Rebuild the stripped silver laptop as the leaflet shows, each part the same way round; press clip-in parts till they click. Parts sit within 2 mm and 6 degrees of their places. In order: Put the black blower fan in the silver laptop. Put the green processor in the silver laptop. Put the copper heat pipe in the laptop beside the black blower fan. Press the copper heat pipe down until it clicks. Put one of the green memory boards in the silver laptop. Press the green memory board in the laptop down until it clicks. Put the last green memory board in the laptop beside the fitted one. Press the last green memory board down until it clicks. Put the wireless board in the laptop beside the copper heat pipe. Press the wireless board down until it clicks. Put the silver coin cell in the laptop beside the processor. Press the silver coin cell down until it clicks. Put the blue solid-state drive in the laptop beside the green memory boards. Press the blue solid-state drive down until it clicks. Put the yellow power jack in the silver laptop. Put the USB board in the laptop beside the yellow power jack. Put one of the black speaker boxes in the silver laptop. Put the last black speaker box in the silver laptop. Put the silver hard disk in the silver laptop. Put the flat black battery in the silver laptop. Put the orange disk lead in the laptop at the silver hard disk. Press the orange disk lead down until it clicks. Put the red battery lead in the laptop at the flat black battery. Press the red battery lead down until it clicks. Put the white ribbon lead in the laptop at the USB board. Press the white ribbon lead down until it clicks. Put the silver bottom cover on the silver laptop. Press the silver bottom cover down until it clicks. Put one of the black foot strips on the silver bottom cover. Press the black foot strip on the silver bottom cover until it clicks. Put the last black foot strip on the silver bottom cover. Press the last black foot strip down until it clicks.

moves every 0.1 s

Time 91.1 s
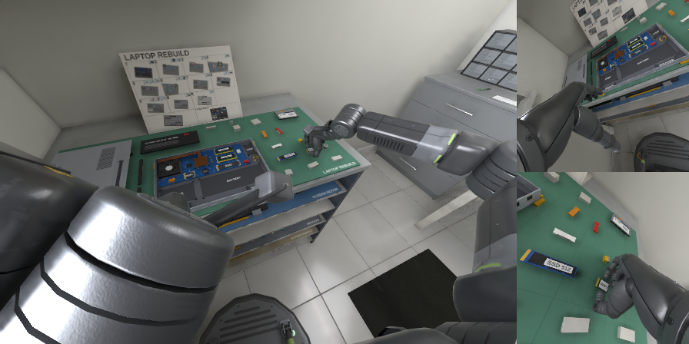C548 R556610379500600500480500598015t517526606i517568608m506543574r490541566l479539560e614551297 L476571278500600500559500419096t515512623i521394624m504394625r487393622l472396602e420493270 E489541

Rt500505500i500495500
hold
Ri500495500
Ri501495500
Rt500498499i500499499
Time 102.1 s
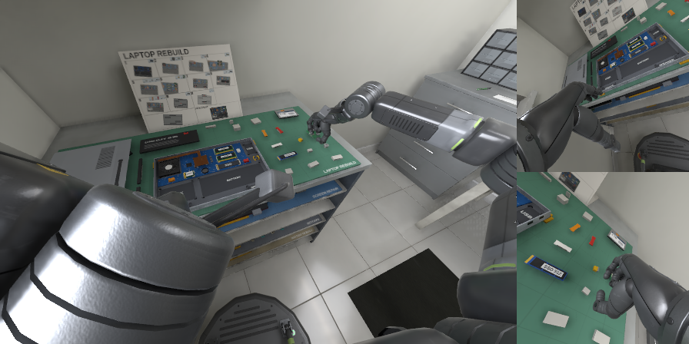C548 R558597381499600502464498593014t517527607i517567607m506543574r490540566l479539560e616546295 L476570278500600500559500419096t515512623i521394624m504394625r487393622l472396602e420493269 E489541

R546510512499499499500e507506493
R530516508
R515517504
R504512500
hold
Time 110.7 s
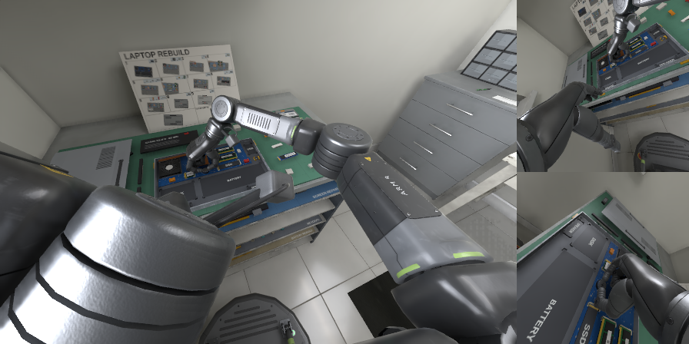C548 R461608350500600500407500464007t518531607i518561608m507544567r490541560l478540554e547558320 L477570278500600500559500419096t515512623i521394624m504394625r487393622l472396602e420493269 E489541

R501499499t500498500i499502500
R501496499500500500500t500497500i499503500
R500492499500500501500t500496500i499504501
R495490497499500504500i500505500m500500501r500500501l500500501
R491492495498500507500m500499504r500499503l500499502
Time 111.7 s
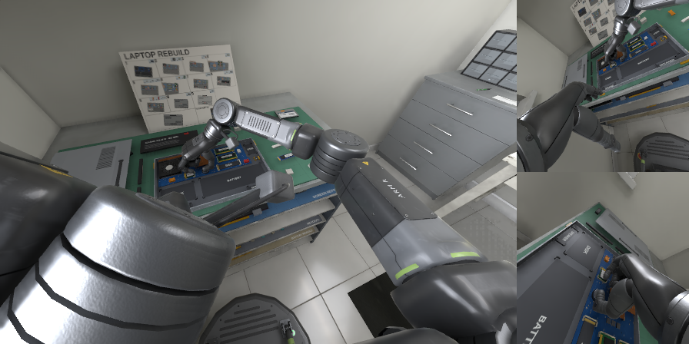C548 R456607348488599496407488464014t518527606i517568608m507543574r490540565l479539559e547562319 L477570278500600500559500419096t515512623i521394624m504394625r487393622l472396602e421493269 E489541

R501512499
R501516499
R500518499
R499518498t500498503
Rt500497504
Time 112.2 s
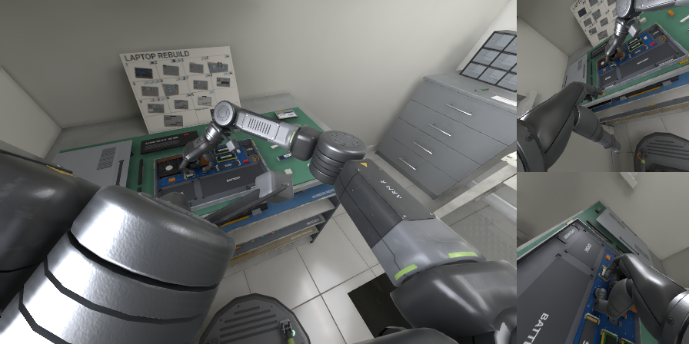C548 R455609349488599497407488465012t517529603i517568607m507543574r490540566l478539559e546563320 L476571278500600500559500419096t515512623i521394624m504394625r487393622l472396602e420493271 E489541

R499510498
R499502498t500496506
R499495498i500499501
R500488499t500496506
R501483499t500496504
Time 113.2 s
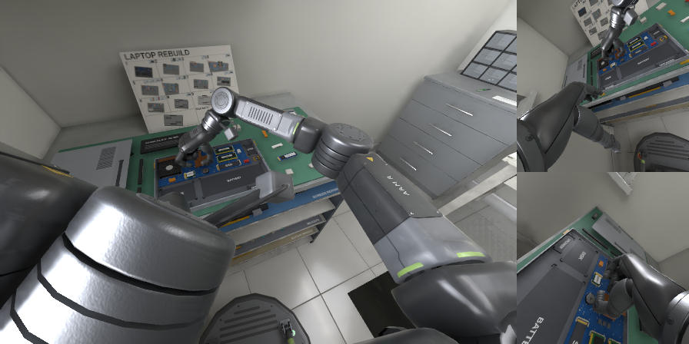C548 R456600348488599496407488464014t517526607i517568608m507543574r490540566l478539559e547558320 L477570278500600500559500419096t515512623i521394624m504394625r487393622l472396602e421493269 E489541

hold
hold
R506494500500503500500t500499500e508494502
R513491503500507499500e519491502
R527491508500514499500e536490503
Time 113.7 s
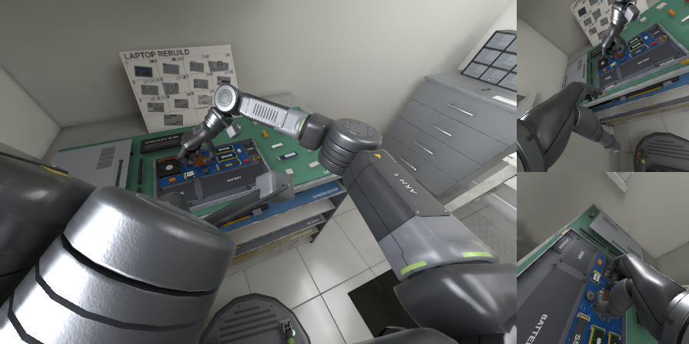C548 R458598348489599497406488468015t517526607i517568608m507543574r490540566l478539559e551556320 L477570278500600500559500419096t515512623i521394624m504394625r487393622l472396602e421493269 E489541

R538495510500521498500
R550497513500527498500
R555498514500530498500
R556498516500531498500e557483489
R555499516499531498500e551481486
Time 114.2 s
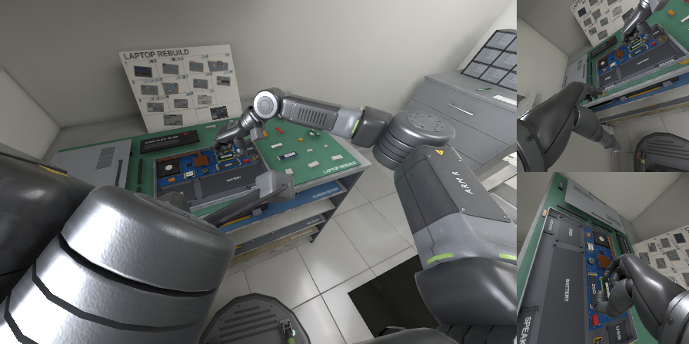C548 R484597356492600502402492517015t517526607i517568608m507543574r490540566l478539559e578550318 L477570278500600500559500419096t515512623i521394624m504394625r487393622l472396602e420493269 E489541

R555499516499531497500
R556500516499532497500
R555499516499532498500
R555499516498532498500
R555499516498531498500e529491482
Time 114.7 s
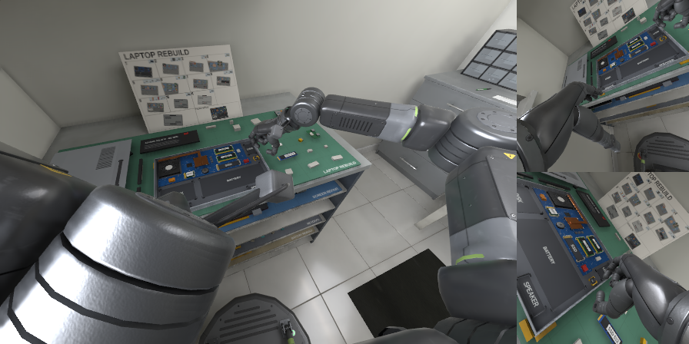C548 R512597364497600502425496566015t517526607i517568608m507543574r490540566l478539559e598544309 L477570278500600500559500419096t515512623i521394624m504394625r487393622l472396602e420493269 E489541

R554500516498531498500e525492483
R550505514498528498500e520497486
R544510513498525498500e514502490
R528515508499517499500e509505494
R513517504500509499500
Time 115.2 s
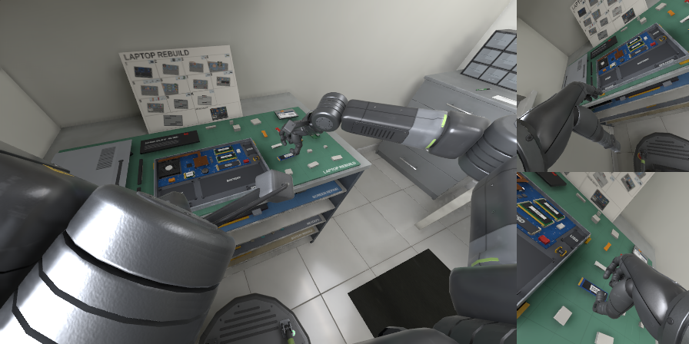C548 R532601371499600500456499590015t517526607i517568608m507543574r490540566l478539559e607543303 L477570278500600500559500419096t515512623i521394624m504394625r487393622l472396602e420493270 E489541

R503513499
hold
hold
hold
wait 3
R498498499
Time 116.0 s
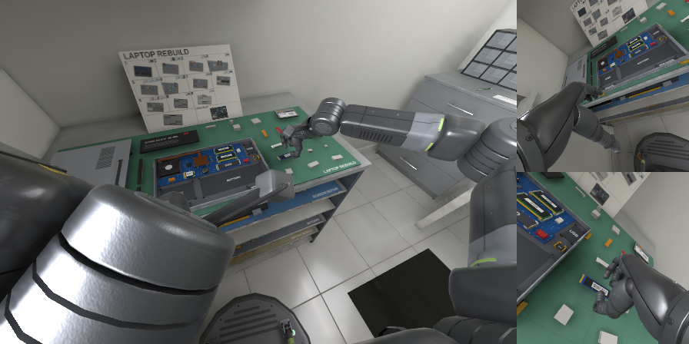C548 R533604370500600500458500591015t517526607i517568608m507543574r490540566l478539559e607544302 L477570278500600500559500419096t515512623i521394624m504394625r487393622l472396602e420493269 E489541

hold
hold
R499499499
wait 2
R499505499
R499512499
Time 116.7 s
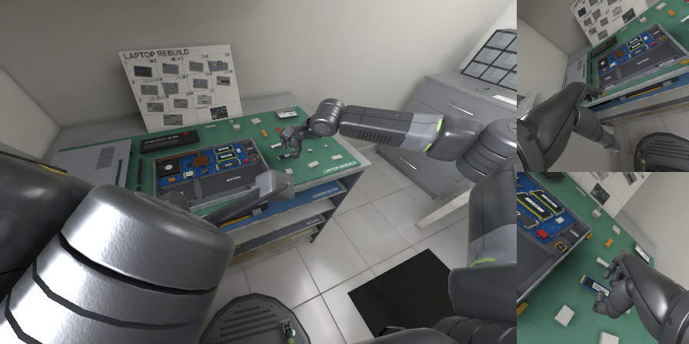C548 R533605370500600500458500591015t517526607i517568608m507543574r490540566l478539559e607544303 L477570278500600500559500419096t515512623i521394624m504394625r487393622l472396602e420493269 E489541

R499515499
R499512499
R499506499
R499502499500500500500
hold
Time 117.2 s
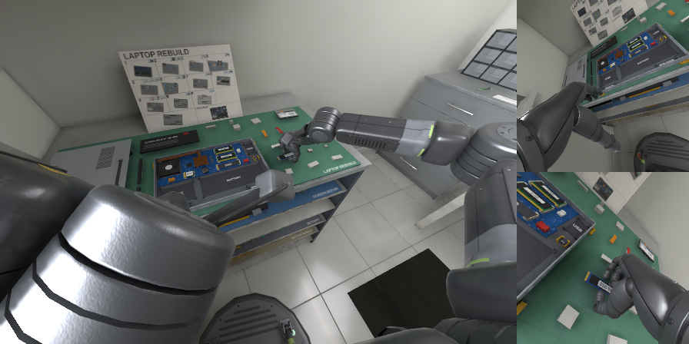C548 R533610371500600500458500591015t517526607i517568608m507543574r490540566l478539559e607547303 L477570278500600500559500419096t515512623i521394624m504394625r487393622l472396602e420493269 E489541

hold
R500498499
Rt500505500i500494500
hold
Ri501494500
Rt500501500
R499499499t500500499i500497498m500500499
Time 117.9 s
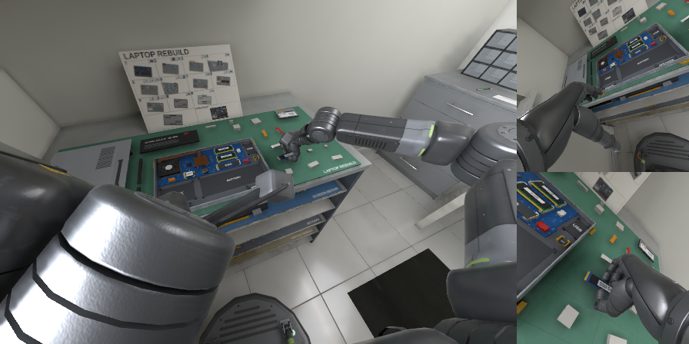C548 R533610371500600500458500591009t517529607i518563609m507543574r490540566l478539559e607547303 L477570278500600500559500419096t515512623i521394624m504394625r487393622l472396602e420493269 E489541

Rt501502498i501496497m500500497r500500497l501500498
hold
Rt501504499i501496499m500500497r500500497l501500497
Rm500500497r500500497l501500497
Rm500500497
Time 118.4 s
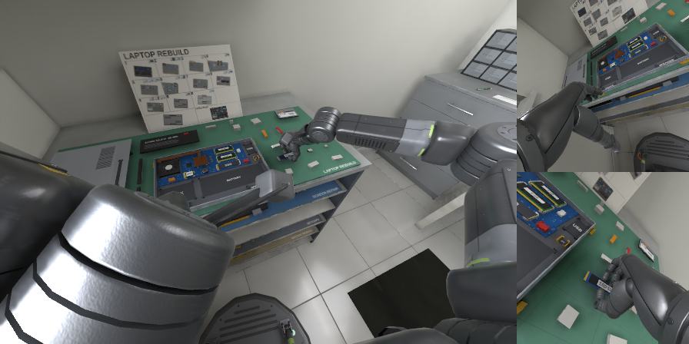C548 R533610371500600500458500591008t518530607i518562608m507543570r490540562l479539556e607547303 L477570278500600500559500419096t515512623i521394624m504394625r487393622l472396602e420493269 E489541

Rt500503498m500500497r500500497l500500498
R499498499
R499492499m500500497r500501498l500501498
R496484498
R484477495
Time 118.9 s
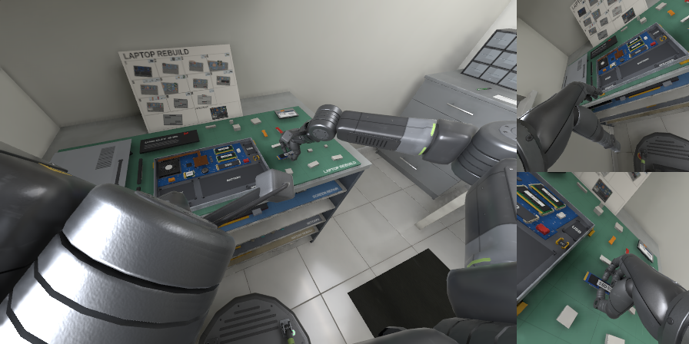C548 R533607370500600500458500591008t518530607i518562608m507543566r490540559l479540553e607546303 L477570278500600500559500419096t515512623i521394624m504394625r487393622l472396602e420493269 E489541

R468477490500501500500m500501498r500501499l500501499e484487510
R453483486500502500500e472486517
R446490485500503499500
R442496484500503499500r500501499
R441497483500503500500
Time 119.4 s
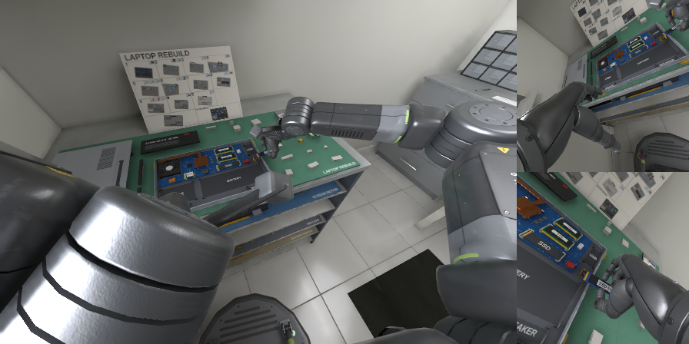C548 R511601365500600500461500592008t518530607i518562608m507544564r490541558l478541552e593542312 L476571278500600500559500419096t515512623i521394624m504394625r487393622l472396602e420493270 E489541

R441498483e454497518
R442498483500502501500e450497516
R447502485501502500500e453498512
R454506486501502500500
R470512491
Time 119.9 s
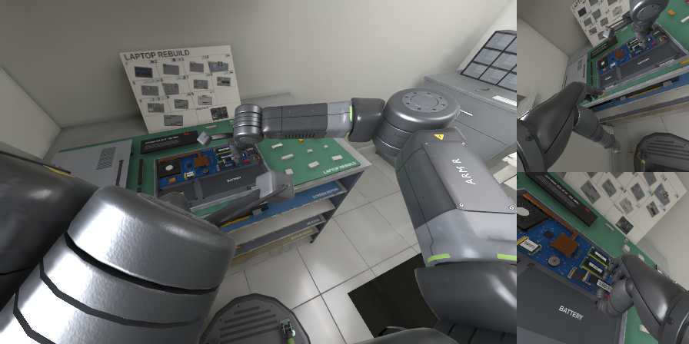C548 R484602358500600500464500593008t518530607i518562608m507544564r490542558l478541552e570541319 L477570278500600500559500419096t515512623i521394624m504394625r487393622l472396602e421493270 E489541

R485515495
R496511498
hold
hold
hold
R500499499500501500500
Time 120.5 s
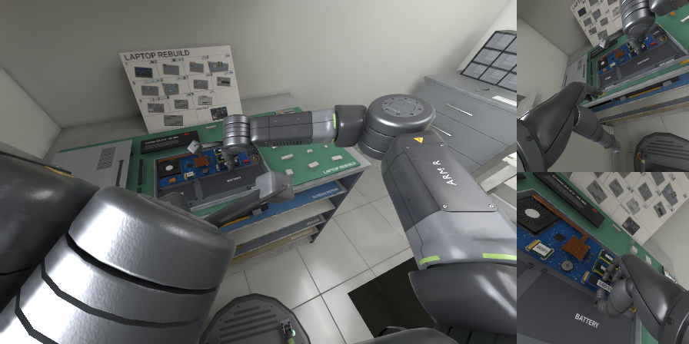C548 R480607357500600500465500594008t518530607i518562608m507544564r490542558l478541552e566544320 L477571278500600500559500419096t515512623i521394624m504394625r487393622l472396602e420493270 E489541

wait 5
R501499499
hold
hold
hold
R501500500
R502501500
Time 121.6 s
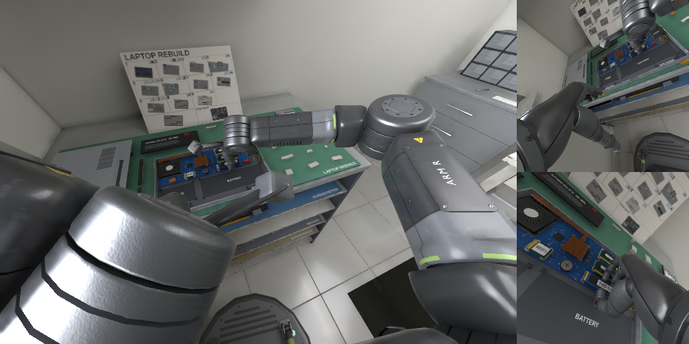C548 R480607357500600500465500594008t518530607i518562608m507544564r490542558l478541552e566544320 L477571278500600500559500419096t515512623i521394624m504394625r487393622l472396602e420493270 E489541

R502502500
R501502499
R500502499
R500501499
hold
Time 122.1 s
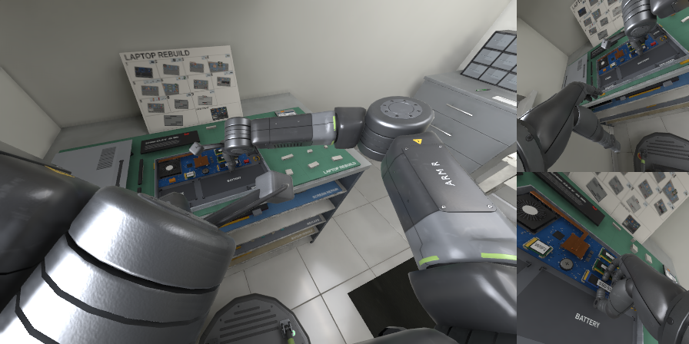C548 R480608357500600500465500594008t518530607i518562608m507544564r490542558l478541552e566545320 L477571278500600500559500419096t515512623i521394624m504394625r487393622l472396602e421493270 E489541

R500500499
hold
hold
R500501499t499501499i500497499
Rt500500499i500499500
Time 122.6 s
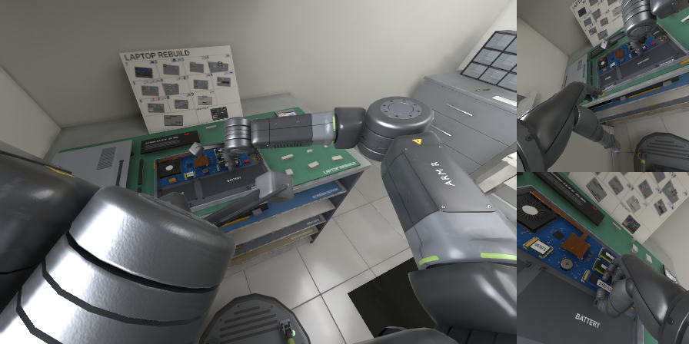C548 R480608357500600501466499594008t518530607i518562608m507544564r490542558l478541552e566545320 L477571278500600500559500419096t515512623i521394624m504394625r487393622l472396602e420493270 E489541

R500500499t500499500i500501500
R501499499t500498500i500502500
R501496499t500497500i500503500
R500492500t500497500i500504500
R498490505503500502500t499497500i499505500m500499504r500500502l500499502
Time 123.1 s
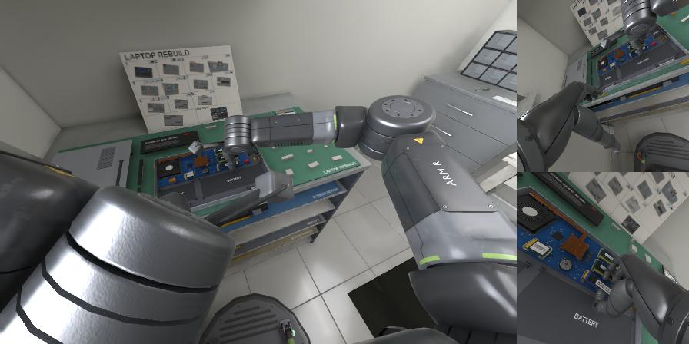C548 R480607357500600501466499594013t518527606i518566608m507544564r490542558l478541552e566544320 L477571278500600500559500419096t515512623i521394624m504394625r487393622l472396602e420493270 E489541

R496491509507500503500m500500506r500500504l500499504
R495496511508500503500i499502500m500499507r500499503l500499503e499499500
R495501510508500502500m500500506
R497504506505500502500r500500502l500500502
R499506501r500500502
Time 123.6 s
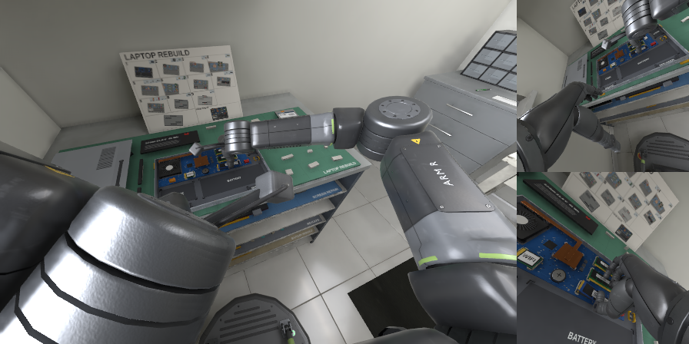C548 R478607362495599511466488593016t517525606i517569608m507543573r490541562l478540556e566545320 L477571278500600500559500419096t515512623i521394624m504394625r487393622l472396602e421493270 E489541

R500508499m500500501
R500512499r500500502l501500502
R500517500
R501520500r500500502
R501520501t502498503l500500501
